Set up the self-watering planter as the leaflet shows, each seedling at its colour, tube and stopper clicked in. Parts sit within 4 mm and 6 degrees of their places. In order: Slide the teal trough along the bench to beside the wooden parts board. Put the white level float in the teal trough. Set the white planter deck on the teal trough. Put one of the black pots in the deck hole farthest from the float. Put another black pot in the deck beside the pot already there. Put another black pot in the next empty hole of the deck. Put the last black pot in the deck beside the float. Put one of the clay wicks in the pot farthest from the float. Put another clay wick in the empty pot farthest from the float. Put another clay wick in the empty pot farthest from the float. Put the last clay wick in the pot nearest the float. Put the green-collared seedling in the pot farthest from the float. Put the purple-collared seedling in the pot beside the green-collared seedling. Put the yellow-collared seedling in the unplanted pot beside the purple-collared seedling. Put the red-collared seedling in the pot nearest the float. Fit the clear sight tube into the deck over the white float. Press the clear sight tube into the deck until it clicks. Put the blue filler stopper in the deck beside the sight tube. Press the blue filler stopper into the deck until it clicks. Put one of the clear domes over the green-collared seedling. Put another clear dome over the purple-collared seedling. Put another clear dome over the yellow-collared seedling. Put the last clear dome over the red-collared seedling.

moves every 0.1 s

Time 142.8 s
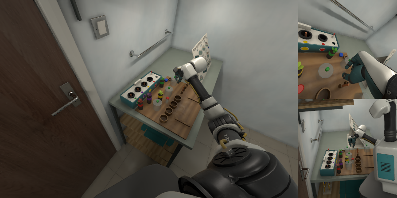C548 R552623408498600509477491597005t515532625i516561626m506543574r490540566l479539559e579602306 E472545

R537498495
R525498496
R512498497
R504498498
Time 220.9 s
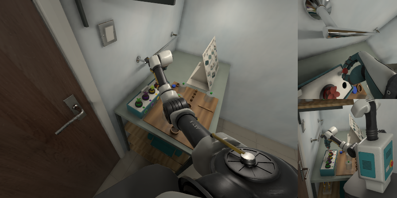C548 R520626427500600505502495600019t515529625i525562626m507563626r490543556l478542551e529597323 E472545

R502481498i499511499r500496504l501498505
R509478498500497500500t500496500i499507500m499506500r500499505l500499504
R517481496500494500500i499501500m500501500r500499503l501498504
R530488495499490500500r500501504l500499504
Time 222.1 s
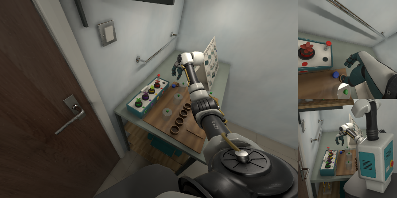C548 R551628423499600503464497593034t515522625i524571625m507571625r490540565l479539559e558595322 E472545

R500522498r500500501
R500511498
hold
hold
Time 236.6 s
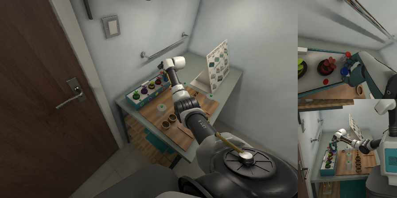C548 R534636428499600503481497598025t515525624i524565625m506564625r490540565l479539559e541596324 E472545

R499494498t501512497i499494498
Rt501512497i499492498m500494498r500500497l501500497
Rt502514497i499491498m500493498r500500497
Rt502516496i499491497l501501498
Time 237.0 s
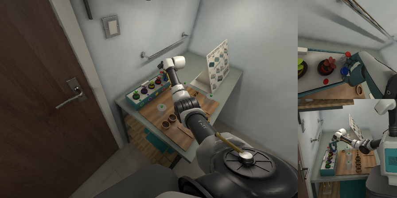C548 R533635428499600503481497598023t514526624i524564626m506563625r490540561l479539555e541596324 E472545

Rt502517496i499490497m500493497r500500497l500500498
R500497498m500493497l500500498
Rr500501497l500500498
Ri498491497l500501498
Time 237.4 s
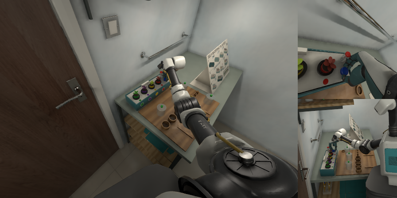C548 R534635428499600503481497598023t515526624i524564625m506562625r490540558l479539553e541596324 E472545

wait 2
Rr499501499l500501499
R500498498
R500499498
R500501498r500502499l500501500
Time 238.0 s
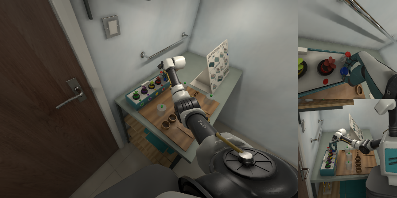C548 R534635428499600503481497598023t515526624i524564625m506562625r490542556l478541551e541597324 E472545

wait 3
R499497498
R499496498
R499495498
R500494498
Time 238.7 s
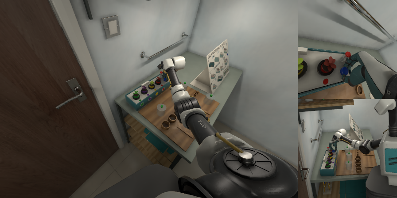C548 R534635428499600503481497598023t515526624i524564625m506562625r490543556l478542551e541597324 E472545

hold
R500496498
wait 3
R499498498
R499499498
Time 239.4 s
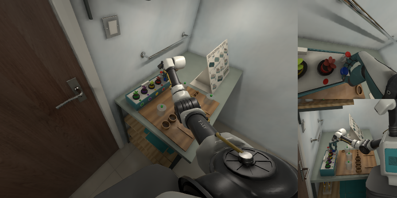C548 R534635428499600503481497598023t515526624i524564625m506562625r490543556l478542551e541597324 E472545

R500500498
R500500498
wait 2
Rt501509498i499495499m500497499
R499497498t500499500i500499500m500499500
Rt500498500i500502500m500502500
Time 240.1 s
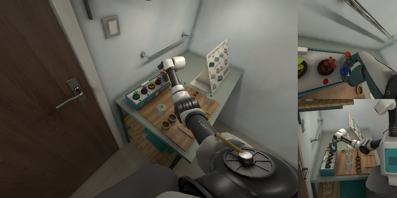C548 R534636428499600503481497598025t515524624i524565626m506563625r490543556l478542551e541597324 E472545

R499496498t500496500i500504500m500504500
R499488498t500495500i500508500m500509500r500499502l500499501
R500477498t500497500i500508500m500509500r500496504l501497503
R500461498501500500500t500499500m500505500r500499505l500499504
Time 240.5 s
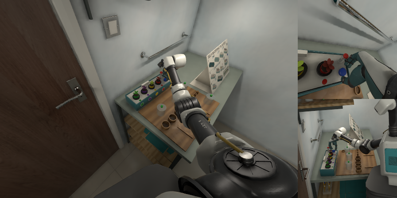C548 R534630428499600503481497598038t514520624i524573626m506572625r490541559l478540553e541596324 E472545

R499453495i500501500r500499503l500499503
R497453486i500499500r500501505l500501504
R495463474l501499504
R493477459l501499504
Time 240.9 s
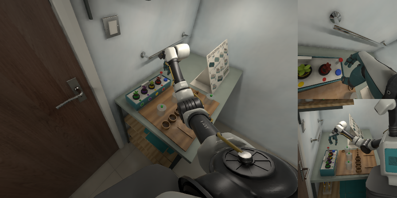C548 R533615422499600504481496598037t514521624i524573626m506572625r490541564l478540558e544597323 E472545

R491488448500500500500r500500502
R489496441
R489499440r500499501
R488500440500499500500r500499501
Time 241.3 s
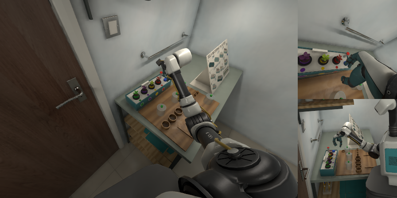C548 R529613400500600505482495598037t514521624i524573626m506572625r490541565l479539559e554609312 E472545

R488500441
R488499441
R488499441
R489500441
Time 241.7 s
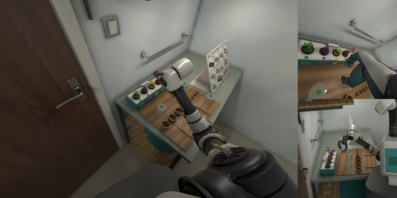C547 R525613378500600505481495598037t514521624i524573626m506572625r490540566l479539559e563616301 E472545

R489503444
R490511454
R492520466500500500500
R495524481
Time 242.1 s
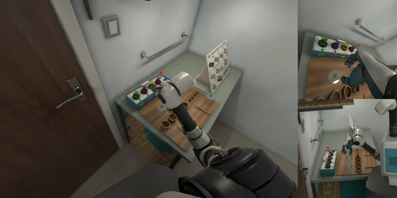C547 R522618362499600506481494598037t514521624i524573626m506572625r490540566l479539559e563623289 E472545

R498521491
R499512498
R499505499
hold
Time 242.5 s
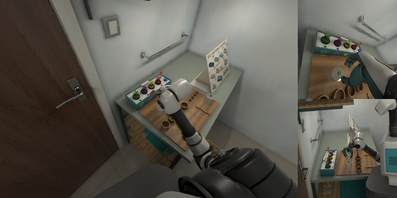C547 R522623361500600505481495598037t514521624i524573626m506572625r490540566l479539559e562626283 E472545

hold
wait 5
R498499500
hold
hold
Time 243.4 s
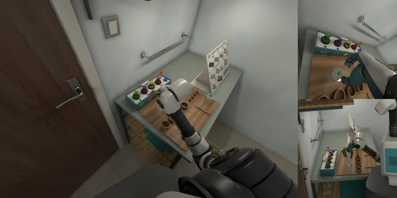C547 R521623361500600505481495598037t514521624i524573626m506572625r490540566l479539559e562626283 E472545

hold
R499505500500500501500t501505500i500494500m500495500
R499512500
R499519500t500505500i500494500m500495500
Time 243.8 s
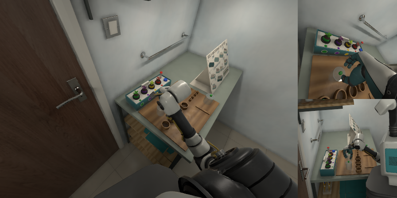C547 R521627361499600505481495598028t515525624i524568626m506568625r490540566l479539559e563627282 E472545

R498521500t500501500i500498500m500499500
R498520499t501510498i499494499m500495499r500500499l500500499
R499515499t500502500i500499500m500499500r499500500l500500501
R499508499t500508498i499496499m500496499r500500499l500500499
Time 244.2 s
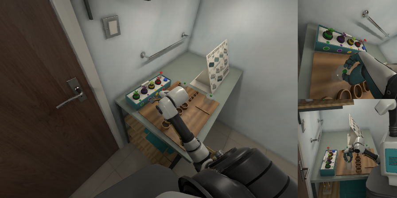C547 R521634361499600505481495598019t516530624i523564625m506565625r490540566l478539559e562629277 E472545

Rt499497501i500503500m500501500r500500501l500500501
hold
hold
hold
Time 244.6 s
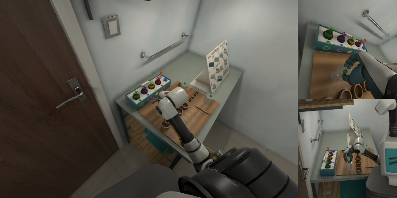C547 R521634361499600505481495598022t515529624i523566625m506566625r490540566l478539560e562629276 E472545

hold
hold
R500499499t500505500i500496500m500496500
R501500499
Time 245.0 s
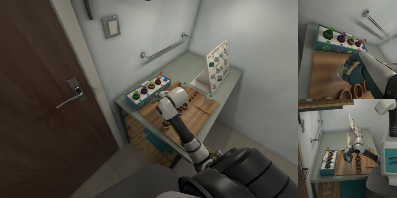C547 R521634361499600505481495598019t515530624i523564625m506564625r490540566l478539560e562629276 E472545

Rt500505500i500496500m500496500
R500500499t500504500i500495500m500496500
Rt500504500m500496500
Rt500504500i500495500m500496500
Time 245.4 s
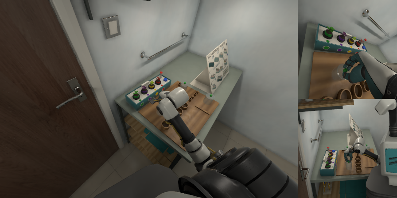C547 R522635361499600505481495598009t515535624i523560626m506559625r490540566l478539560e563628276 E472545

Rt500504500i500501500m500501500
R499498499t500502499i500498499m500499499
R499490499t501507497i499496498m500496498r500500498l501500498
R499480499t501511495i499492497m500493497r500500497
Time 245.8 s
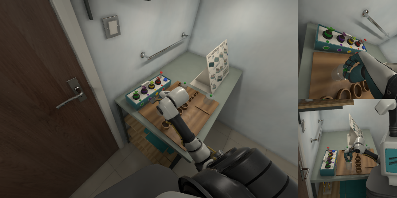C547 R522633361499600505481495598007t515537624i523559625m506559625r490540565l479539559e563628276 E472545

R499464500t501513496l501501497
R498453500r500500497
R495447501t501512496r500500497l501500497
R491448503500498500500m499494498r500500497l500500498
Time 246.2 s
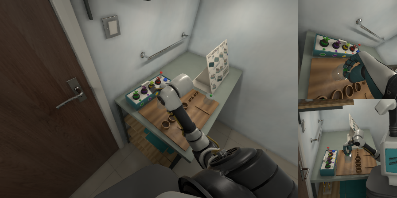C547 R521615361499600505481494598006t515538624i524558625m507558624r490540562l479540556e562624287 E472545

R481458509500496500500r500500497l500500498
R469470516500494500500r500500497l500500498
R457483521500493500500
R451490524500492499500r500501497l500501498
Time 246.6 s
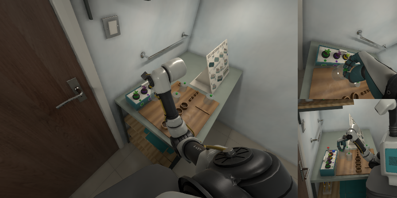C547 R508605368498600505473495596005t515538624i524558625m506558625r490540559l479540553e539622299 E472545

R449495525500491499500
R450495525501491500500
R453495524501491500500r500501499l500501499
R457495522501492500500
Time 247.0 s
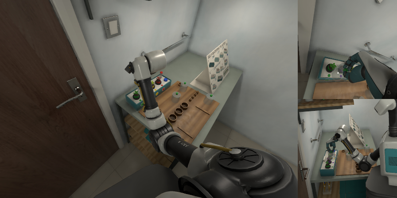C547 R490604378498600505461495592005t515538624i524558625m506558625r490541557l478541552e516616302 E472545

R465496517501494500500
R475497511501496500500r499501499
R488498505
R496498501
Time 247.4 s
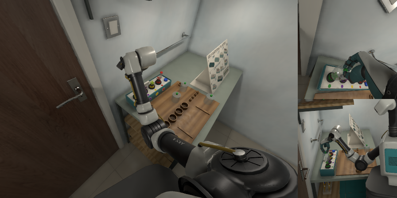C548 R481603382498600505456495590005t515538624i524558625m506558625r490542556l478542551e508611304 E472545

hold
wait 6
R500498498
hold
R500498498
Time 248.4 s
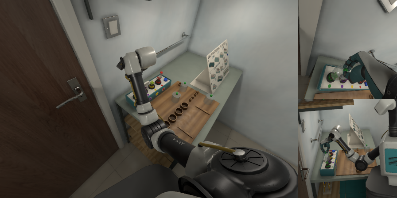C548 R481603382498600505457494590005t515538624i524558625m506558625r490542556l478542551e508611304 E472545

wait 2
R500501497499499500500
R500505496498499499500
R500510496
R500512498
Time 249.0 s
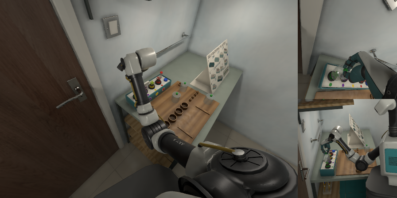C548 R482606381499600503456496590005t515538624i524558625m506558625r490542556l478542551e508612303 E472545

R499515498
R499516499
R499520499
R500523499
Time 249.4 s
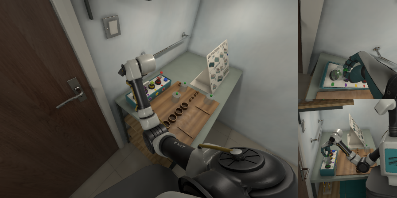C547 R481613382499600503456497590005t515538624i524558625m506558625r490542556l478542551e510615300 E472545

R500523498
R500519498
R499511499
hold
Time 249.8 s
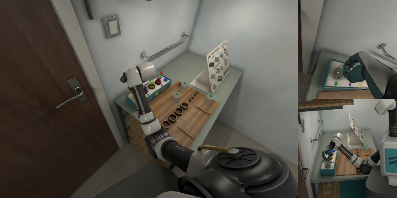C547 R482621381499600503456497590005t515538624i524558625m506558625r490542556l478542551e512618297 E472545

hold
R500498498
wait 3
Rt500506498i499497499m500497499
R500499499t500499500i500499500m500499500
Rt500498500i500502500m500502500
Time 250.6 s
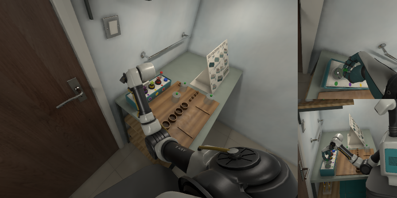C547 R482621382499600503456496590007t515536624i524559625m506558625r490542556l478542551e512619297 E472545

R499498499t500496500i500504500m500504500
R500489499t500493500i500508500m500507500r500499502l500500502
R501478499500501500500t500491500m500507500r501497503l500499504
R510471500501503500500t500495500i500503500m500504500r500499506l500499503
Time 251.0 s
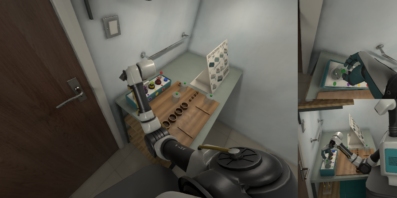C548 R482616382499600503457496590022t515529624i524566625m506565625r490540559l478541554e511617298 E472545

R521472500501506500500r500499504l501498505
R538481502501511500500r500500503
R550490504500514500500r500500502
R558498505500516500500r500500502l500500502
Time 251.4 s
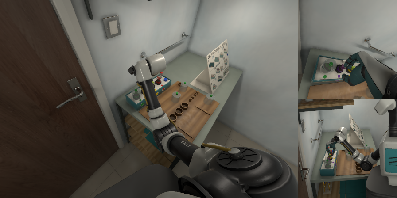C547 R498611383499600504471496595023t515528624i524566625m506566625r490540563l478539558e520617303 E472545

R560498505500517500500r500500502
R561498505500518500500r500500502
R560498505500517500500r500500502l501500501
R560499505501517500500
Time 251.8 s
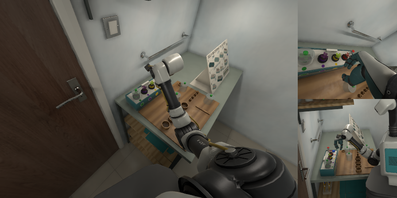C548 R519611386500600504491496599023t515528624i524566625m506566625r490540565l478539559e544617305 E472545

R559499505501517500500
R558500505501517500500
R553503504500515500500
R541515503500512500500
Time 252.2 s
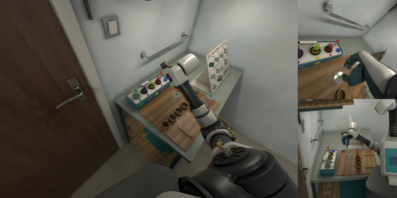C548 R543612389500600505515495599023t515528624i524566625m506566625r490540566l479539560e570610304 E472545

R526525502500508500500
R512529500
R503524499
R499514499501500499500
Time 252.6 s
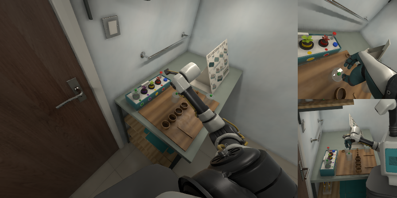C548 R548623389501600505520495598023t515528624i524566625m506566625r490540566l479539560e578610298 E472545

hold
hold
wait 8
R499504499
R500511499
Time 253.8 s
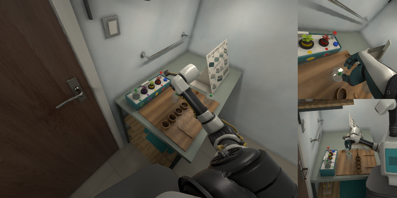C547 R548624389501600506520494598023t515528624i524566625m506566625r490540566l479539560e577611297 E472545

R500519499
R500520499
R499519499
R500514499500500500500
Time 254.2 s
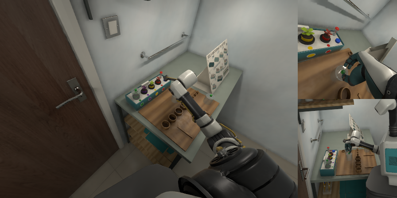C548 R548632389501600505520494598023t515528624i524566625m506566625r490540566l479539560e576614294 E472545

R499507499
hold
hold
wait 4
R500499499t500504500i500497500m501496500
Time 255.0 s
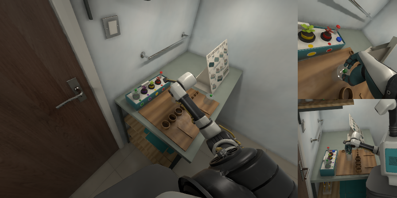C547 R548634389501600505520495598023t515528624i524566625m506566625r490540566l479539560e575615293 E472545

R501500499
Ri500497500m500496500
Rt500503500i500496500m500496500
R499499499m500496500
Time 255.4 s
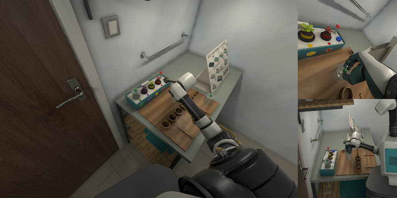C547 R549635389501600505520494598013t515533624i524561625m506560625r490540566l479539560e576615293 E472545

Rt500503500i500496500m500496500
Rt500503500i500496500m500496500
R499498499i500496500m500501500
R499490499t500501500i499500500
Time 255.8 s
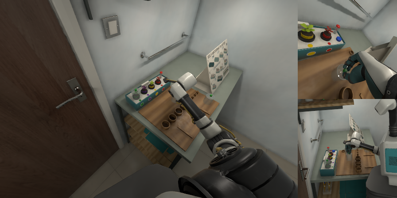C547 R549634389501600505520495598009t515534624i524558625m506558625r490540566l479539560e576615293 E472545

R499480499t500504499i499499499m500498499l500500499
R499464499500500500500t501509497i499497498m500494498r500500497l500500497
R499454499t501505498i500497499m500496499
R497447500500499500500t500506498r500500497
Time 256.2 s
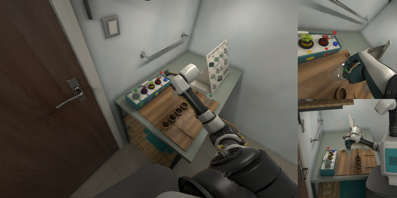C548 R549621389501600505520495598007t516536624i524558625m507557625r490540563l479539557e578610298 E472545

R492448500500498500500t500507498i499497499m499497499r500500497l501501498
R480456501500495500500t500508498i499496499m499496499l501501498
R467469502500491500500r500500497l501501498
R454482504500488500500m500495498r500500497l500500498
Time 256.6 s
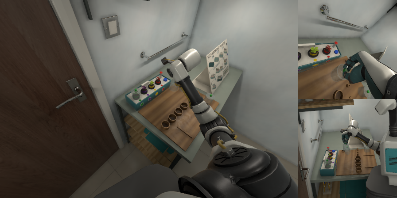C548 R540606390500600505512495599006t515536624i524558625m506557625r490540560l479540555e569608306 E472545

R448490505500486500500t501509498i499495499l500500498
R444495505500485500500r500501497l500500498
R444496505500485500500
R445496504500485500500t501510497i499495498m500495498l500501498
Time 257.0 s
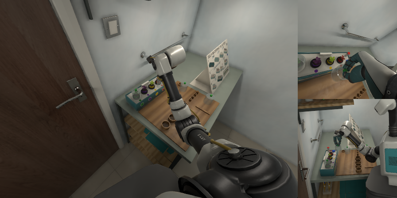C548 R518604392499600505492495600006t515536624i524558625m506557625r490541557l479540552e544612311 E472545

R445495504500485500500r499501499
R448495504501485500500
R451496504501486500500r500502499l500501499
R462497503501490500500
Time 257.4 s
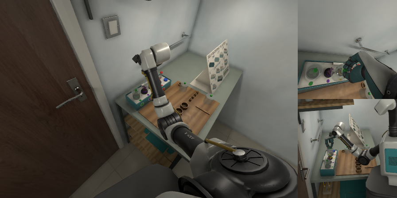C548 R499604394499600505472495596006t515536624i524557625m506557625r490542556l478542551e524610312 E472545

R475497501500493500500
R487497500
hold
hold
hold
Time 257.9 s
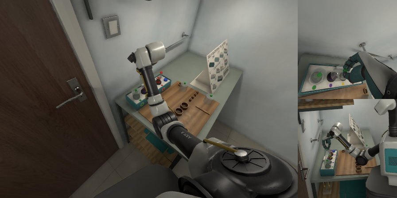C548 R494603395498600505468495595006t515536624i524557625m506557625r490543556l478542551e519608312 E472545

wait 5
R500499498
hold
hold
hold
R499501499500500499500
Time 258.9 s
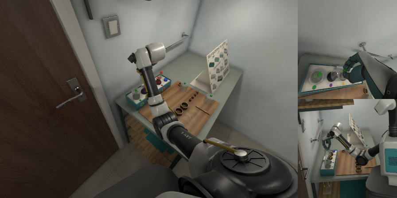C548 R494603394498600505468495595006t515536624i524557625m506557625r490543556l478542551e519608312 E472545

R499505499500500498500
R499509499
R499511499
R499514499
